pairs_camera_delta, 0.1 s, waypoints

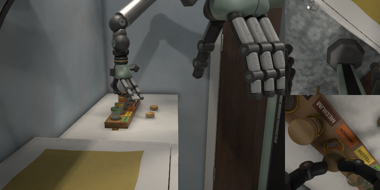R -91 8 1118, 0 97 25, 70 18 -69, 13, tips 0 -16 126, 23 103 129, 0 15 127, -23 103 129. L 133 -29 394, 2 97 25, -41 -22 88, 126, tips 0 76 145, 23 -74 147, 0 -74 147, -23 -74 147. Base. Camera 360, -2 -97 -25

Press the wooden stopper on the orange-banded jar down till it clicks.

R: position x=+5 y=+5 z=+1 rotation rx=-0.3 ry=-0.8 rz=-1.1 grip=+1 thumb thumb_x=+0 thumb_y=+0 thumb_z=+8 index index_x=+0 index_y=+0 index_z=+0 middle middle_x=+0 middle_y=+1 middle_z=+9 ring ring_x=+0 ring_y=+0 ring_z=+0 | L: position x=-2 y=+0 z=+2 rotation rx=-0.1 ry=+0.0 rz=-0.1 | base forward=+0 left=+0 turn_left=+0.0
